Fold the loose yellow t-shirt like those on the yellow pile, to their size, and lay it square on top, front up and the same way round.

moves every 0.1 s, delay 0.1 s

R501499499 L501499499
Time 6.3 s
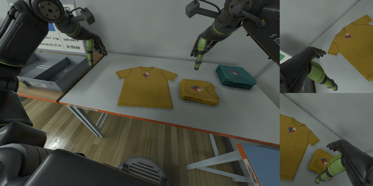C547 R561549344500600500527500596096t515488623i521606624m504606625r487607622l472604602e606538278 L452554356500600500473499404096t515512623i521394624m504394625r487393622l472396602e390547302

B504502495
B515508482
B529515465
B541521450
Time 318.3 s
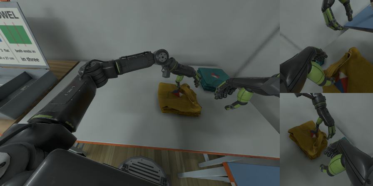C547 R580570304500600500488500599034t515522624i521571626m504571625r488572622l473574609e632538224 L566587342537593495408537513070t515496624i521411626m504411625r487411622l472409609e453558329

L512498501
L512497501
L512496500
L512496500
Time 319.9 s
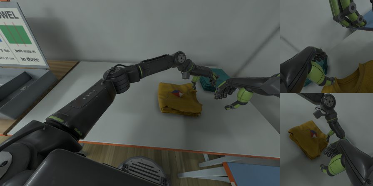C547 R580570304500600500488500599034t515522624i521571626m504571625r488572622l473574609e632538224 L589589344542590494410543512070t515496624i521411626m504411625r487411622l472409609e477560323

L510504500500500498500e513500494
L510502499e514501493
L508502499500500499500e513500494
L505501499500500499500e508497496
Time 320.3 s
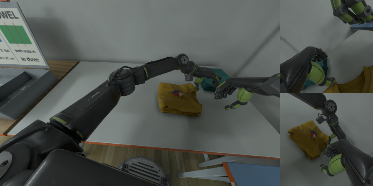C547 R580570304500600500488500599034t515522624i521571626m504571625r488572622l473574609e632538224 L594591344544589494411545512070t515496624i521411626m504411625r487411622l472409609e483561321

L502499499e504500497
Le501500498
hold
hold
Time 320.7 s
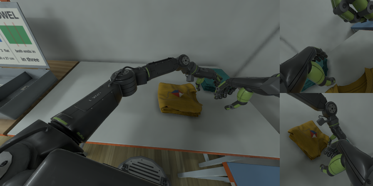C547 R580571304500600500488500599034t515522624i521571626m504571625r488572622l473574609e632538224 L595592344545589494412545512070t515496624i521411626m504411625r487411622l472409609e485560320

hold
L498492499
L498484499
L497478499
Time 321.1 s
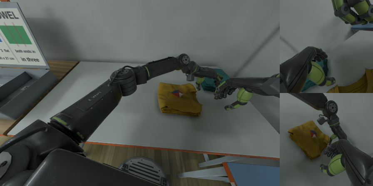C547 R580571304500600500488500599034t515522624i521571626m504571625r488572622l473574609e632538224 L595590344545589494412545512070t515496624i521411626m504411625r487411622l472409609e484560320

L495476498
L491479498
L487485499
L479490500500500499500
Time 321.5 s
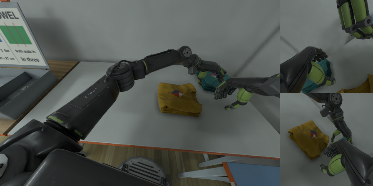C547 R580571304500600500488500599034t515522624i521571626m504571625r488572622l473574609e632538224 L593581344545589494412545512070t515496624i521411626m504411625r487411622l472409609e482555322

L472492500
L466494500e464496512
L464495500499500499500e463496510
L465497500
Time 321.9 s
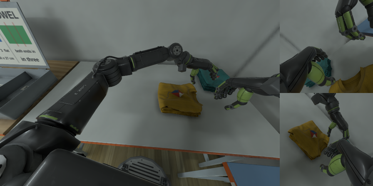C547 R580570304500600500488500599034t515522624i521571626m504571625r488572622l473574609e632538224 L581578344546589494412546512070t515496624i521411626m504411625r487411622l472409609e469553326

L468498500
L470500500
L471501500
L472503500
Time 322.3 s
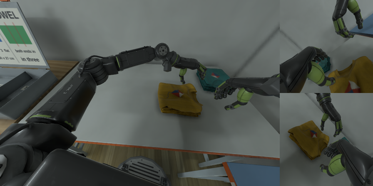C547 R580571304500600500488500599034t515522624i521571626m504571625r488572622l473574609e632538224 L567578345547588494412547512070t515496624i521411626m504411625r487411622l472409609e454554329

L474504500e477503500
L479503500e480500499
L485502500
L492501499
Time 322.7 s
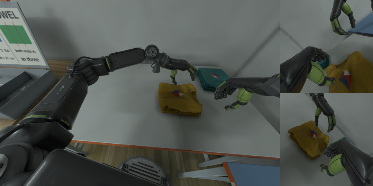C547 R580571304500600500488500599034t515522624i521571626m504571625r488572622l473574609e632538224 L558580345547588493413547512070t515496624i521411626m504411625r487411622l472409609e444555329

hold
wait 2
Lt504497501i500497499m500499500
Lt532480499i501482496m500490500r500495500
Lt553454486i503467489m500468498r499484499l497493497
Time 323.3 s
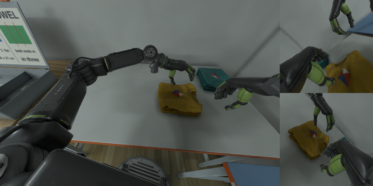C547 R580570304500600500488500599034t515522624i521571626m504571625r488572622l473574609e632538224 L557580345546588493412547512070t516495624i521410626m504411625r487411622l472409609e442555329

Lt551432468i505456478m500448485r497466492l494485493
Lt519423454i504467480m500454482r496453478l490473482
Lt488439460m500472484r496463479l490474480
Lt481465476i501492492m500488491
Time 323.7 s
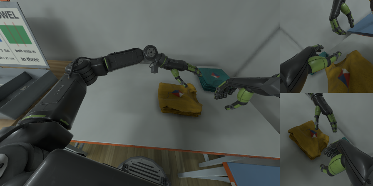C547 R580570304500600500488500599034t515522624i521571626m504571625r488572622l473574609e632538224 L557580345546588493412547512052t576431597i525367607m504362615r485377615l467395602e442555329

Lt488487491i501494494m500493493r499492493l497493493
Lt495496498m500495494l499497497
L499501500l500500499
L499504499l500500499
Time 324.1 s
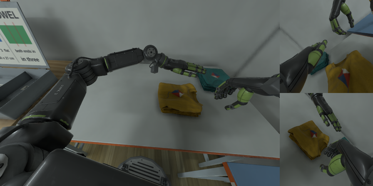C547 R580570304500600500488500599034t515522624i521571626m504571625r488572622l473574609e632538224 L557580345546588493412547512029t558397574i527357597m504349604r482355598l461379588e442555329

L499508498t501501501
L499512498t501501500l499496495
L500515498l499496495
L500517498t498499500
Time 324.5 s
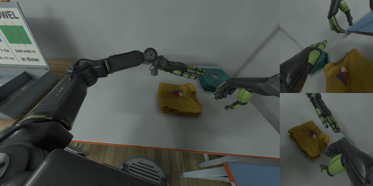C547 R580570304500600500488500599034t515522624i521571626m504571625r488572622l473574609e632538224 L557584345546588493412547512030t557397574i527356597m504347602r482355598l461381590e442558329

L500517498
L500517498
L500517498t499500500
L499517499t501500500
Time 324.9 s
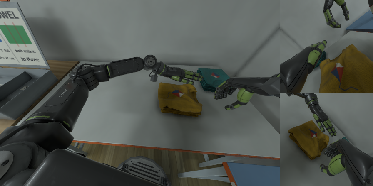C547 R580570304500600500488500599034t515522624i521571626m504571625r488572622l473574609e632538224 L557592344546588493412547512029t556396574i527356597m504347602r482355598l461380589e443563328

L499518499t501500500e501508499
L499517500
L499517500t499500500
L499517500t498499500
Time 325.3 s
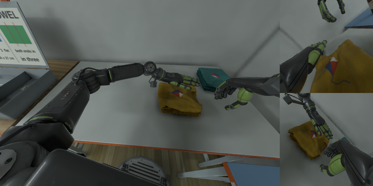C547 R580570304500600500488500599034t515522624i521571626m504571625r488572622l473574609e632538224 L557600344546588493412547512029t557396574i527356597m504347602r482355598l461380589e443567328

L499517499t496499500
L499515499t495498500
L499513500t499500500
L499510500t502501500
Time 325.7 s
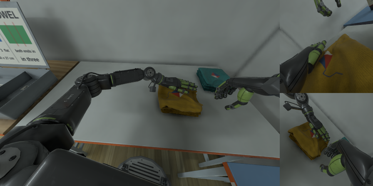C547 R580570304500600500488500599034t515522624i521571626m504571625r488572622l473574609e632538224 L557608344546588493412547512028t553395574i527356597m504347602r482355598l461380588e444572327

L499506499t503501500
hold
hold
hold
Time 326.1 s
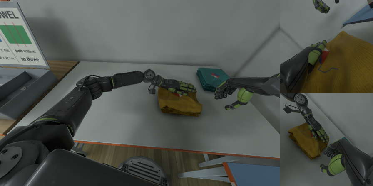C547 R580570304500600500488500599034t515522624i521571626m504571625r488572622l473574609e632538224 L557611344546588493412547512029t556396574i527356597m504347602r482355598l461379588e444574326

L499502500
L499504500
L499505499
L499504499501500500500
L499504499
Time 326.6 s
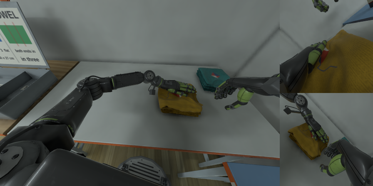C547 R580570304500600500488500599034t515522624i521571626m504571625r488572622l473574609e632538224 L557613344546588493412547512029t556396574i527356597m504347602r482355598l461379588e444575326

L499504499
hold
L499500500
hold
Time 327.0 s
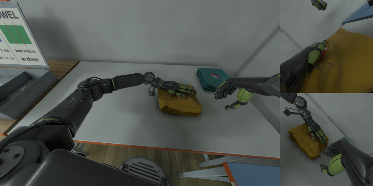C547 R580570304500600500488500599034t515522624i521571626m504571625r488572622l473574609e632538224 L557615344546588494412547512029t556396574i527356597m504347602r482355598l461379588e444576325

hold
hold
L499501499
L499503499
hold
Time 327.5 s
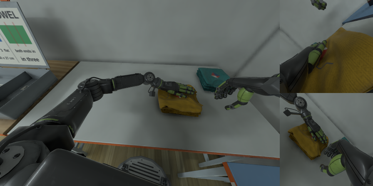C547 R580570304500600500488500599034t515522624i521571626m504571625r488572622l473574609e632538224 L557615344546588494412547512029t556396574i527356597m504347602r482355598l461379588e444577325

hold
Ll499497496
Ll499497495
Ll499497495
L499501500l500500499
L499503500l500501500
hold
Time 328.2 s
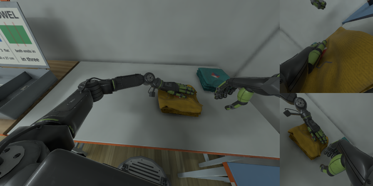C547 R580570304500600500488500599034t515522624i521571626m504571625r488572622l473574609e632538224 L557616344546588494412547512029t556396574i527356597m504347602r482355598l460378587e444577325

Ll500497496
Ll499496494
Lt499500500l499496494
Ll499497494
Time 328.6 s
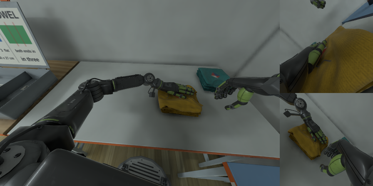C547 R580570304500600500488500599034t515522624i521571626m504571625r488572622l473574609e632538224 L557617344546588494412547512029t556396574i527356597m504347602r482355598l461379587e445578325

Ll500499497
Ll500499496
L499501499t501500500l500499496
L499503499l499498495
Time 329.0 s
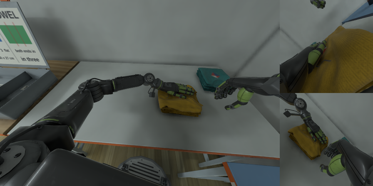C547 R580570304500600500488500599034t515522624i521571626m504571625r488572622l473574609e632538224 L557617344546588494412547512029t555396574i527356597m504347602r482355598l460377585e445578325

Li500500499l500499500
Ll500499500
Li500500499r500500499l500501502
Li500500499l500502502
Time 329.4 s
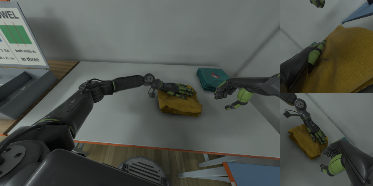C547 R580570304500600500488500599034t515522624i521571626m504571625r488572622l473574609e632538224 L557618344546588494412547512028t556396574i526358599m504347602r482355598l460376583e445578325

Lt501501500i500500498l500501502
Li500500497
Lt500501501
Li501497493r500500501l500501501
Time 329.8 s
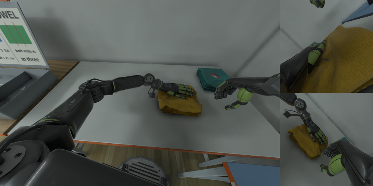C547 R580570304500600500488500599034t515522624i521571626m504571625r488572622l473574609e632538224 L557618344546588494412547512028t556396574i526359599m504347602r482355597l460377585e445578325

Li501497497
Lr500501501
Lt500499500r500500499
Li499501502r500500499
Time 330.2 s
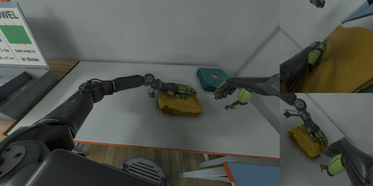C547 R580570304500600500488500599034t515522624i521571626m504571625r488572622l473574609e632538224 L557618344546588494412547512030t556397575i527356595m504347602r482355598l460377585e445578325

Lr499500500
Lr500501501
hold
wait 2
L499496500t499500500e500494502
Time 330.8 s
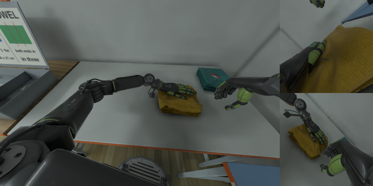C547 R580570304500600500488500599034t515522624i521571626m504571625r488572622l473574609e632538224 L557618344546588494412547512029t556396574i526357597m504347602r482355597l460377585e445578325

L499491500
L499486499
L499482499
L499479499t501500500
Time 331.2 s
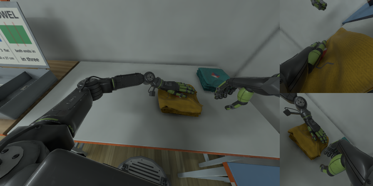C547 R580570304500600500488500599034t515522624i521571626m504571625r488572622l473574609e632538224 L557614344546589494412547512029t555396574i526357597m504347602r482355597l460377585e444575326

L499479499
L499478499
L498478499
L497479499
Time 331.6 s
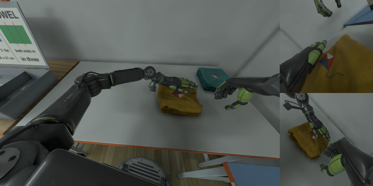C547 R580570304500600500488500599034t515522624i521571626m504571625r488572622l473574609e632538224 L557605344546589494412547512029t556396574i526357597m504347602r482355597l460377585e443571327

L496479499e496487502
L494479498e495486502
L493480497e493488501
L492481497e493488501
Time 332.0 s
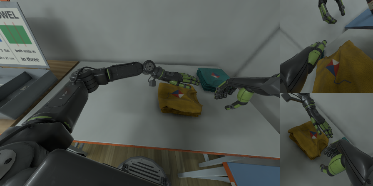C547 R580570304500600500488500599034t515522624i521571626m504571625r488572622l473574609e632538224 L556596343546588494412547512029t556396574i526357597m504347602r482355597l460377585e441565328

L491482497
L492486497
L494490498
L497494499
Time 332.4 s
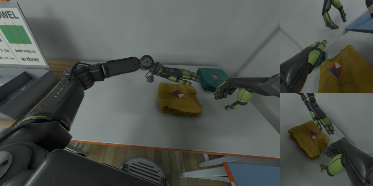C547 R580570304500600500488500599034t515522624i521571626m504571625r488572622l473574609e632538224 L553590343546588494412547512029t556396574i526357597m504347602r482355597l460377585e438561328

hold
L499499499
hold
Rt500494500i500506500m500506500r500506500l500506500 L498498499
R499497499t500482500i500518500m500517500r500517500l500517499 L492496499500499500500
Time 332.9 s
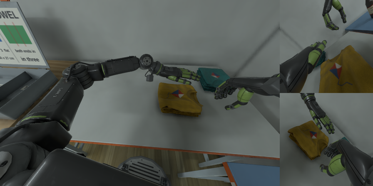C547 R580570304500600500488500599034t515522624i521572626m504572625r488572622l473574609e632538224 L552589343546588494412547512029t556396574i526357597m504347602r482355597l460377585e437560328

R498496499500501500500t500478500i500522500m500521500r500518501l500520498 L484493499500499501500
R497494499m500517500r500515500 L475489499500498502500
R497493498500501500500r500509499l500506498 L469486499500497502500e471485494
R497491498500502500500 L465486498500496503500
